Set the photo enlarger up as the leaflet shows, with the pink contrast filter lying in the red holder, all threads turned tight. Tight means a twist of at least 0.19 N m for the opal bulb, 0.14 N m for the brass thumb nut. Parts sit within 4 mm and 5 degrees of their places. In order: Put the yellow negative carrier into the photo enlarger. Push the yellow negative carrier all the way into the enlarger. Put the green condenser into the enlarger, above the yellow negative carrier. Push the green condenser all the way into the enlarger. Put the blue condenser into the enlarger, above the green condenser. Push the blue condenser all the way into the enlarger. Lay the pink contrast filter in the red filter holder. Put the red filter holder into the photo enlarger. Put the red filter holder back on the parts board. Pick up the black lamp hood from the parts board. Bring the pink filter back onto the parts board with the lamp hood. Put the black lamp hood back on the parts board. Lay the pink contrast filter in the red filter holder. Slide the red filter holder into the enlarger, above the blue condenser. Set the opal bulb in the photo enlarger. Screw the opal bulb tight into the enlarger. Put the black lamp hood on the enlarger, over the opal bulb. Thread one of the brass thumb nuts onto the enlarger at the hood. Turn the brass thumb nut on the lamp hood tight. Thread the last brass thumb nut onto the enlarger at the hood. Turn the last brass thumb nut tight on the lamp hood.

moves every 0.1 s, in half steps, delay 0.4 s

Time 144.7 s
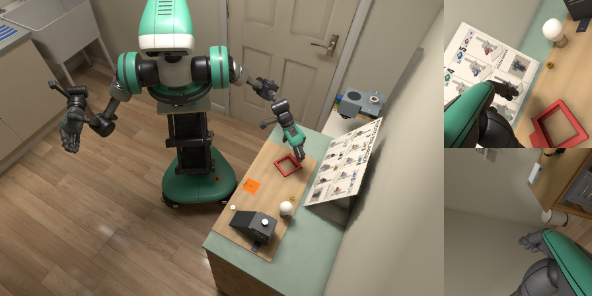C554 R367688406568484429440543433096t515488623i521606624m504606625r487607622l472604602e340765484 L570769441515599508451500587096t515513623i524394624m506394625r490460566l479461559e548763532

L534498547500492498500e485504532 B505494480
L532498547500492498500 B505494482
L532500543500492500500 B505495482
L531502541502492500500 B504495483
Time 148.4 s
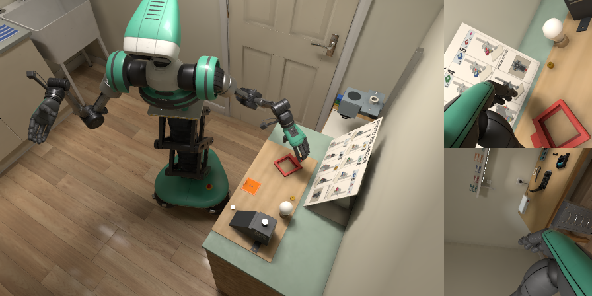C554 R336688415553484417428543446096t515488623i521606624m504606625r487607622l472604602e324765497 L570769440515598509451500587096t515513623i521394624m504394625r488394622l472397603e528768523

L453476402497534506500
L453478402497534506500
L453482402499534506500
L453484402499534508500
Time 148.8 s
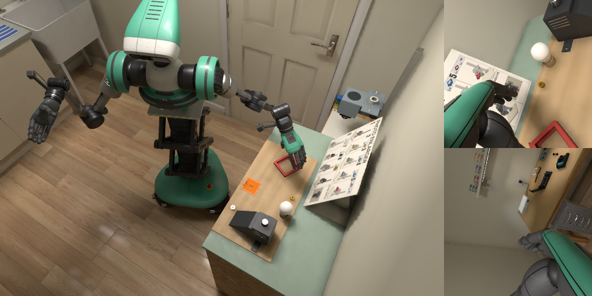C554 R336688415553484417428543446096t515488623i521606624m504606625r487607622l472604602e324765497 L562764425514599505470499595096t515513623i521394624m504394625r488393622l472396602e536763511

L454486400497534508500
L452488400497534506500e527434437
L453492402499534506500
L457496407499532506500
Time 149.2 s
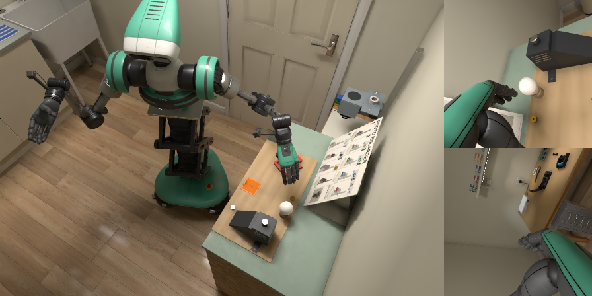C554 R336688415553484417428543446096t515488623i521606624m504606625r487607622l472604602e324765497 L552760404510599502494498600096t515513623i521394624m504394625r488393622l472396602e543754497

L464498416497528508500e497450433
L469500423497526506500e474492426
L468500425497526506500e452522410
L463504418499528506500e438522398
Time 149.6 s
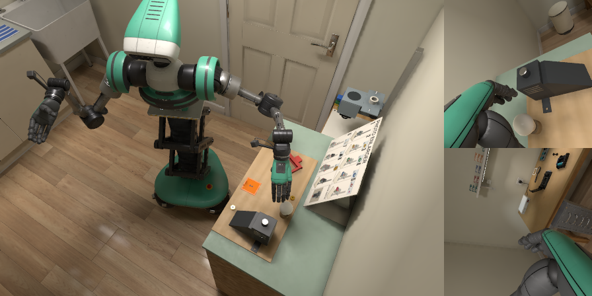C554 R336688415553484417428543446096t515488623i521606624m504606625r487607622l472604602e324765497 L542758384506600501518498598096t515513623i521394624m504394625r488393622l472396602e548738483

L460504415499528504500
L465502432500522502500
L476500454500516502500
L489500478
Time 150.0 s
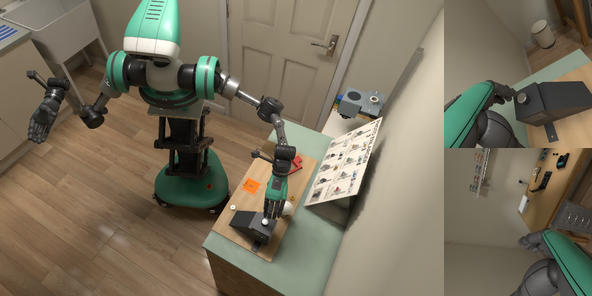C554 R336688415553484417428543446096t515488623i521606624m504606625r487607622l472604602e324765497 L536758369502600500536499593096t515513623i521394624m504394625r488393622l472396602e540739465

hold
hold
hold
L500508502
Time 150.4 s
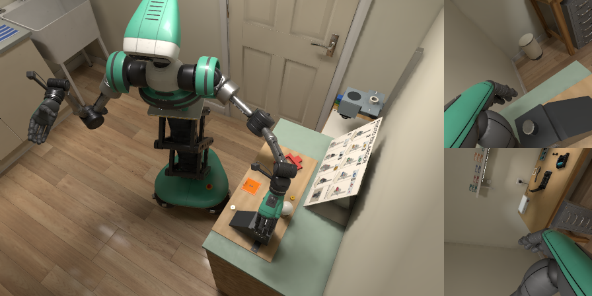C554 R336688414553484417428543446096t515488623i521606624m504606625r487607622l472604602e324765497 L529759356500600501550499587096t515513623i521394624m504394625r488393622l472396602e531737453

L501518506
L501532510500500498500
L502540512
L502548512
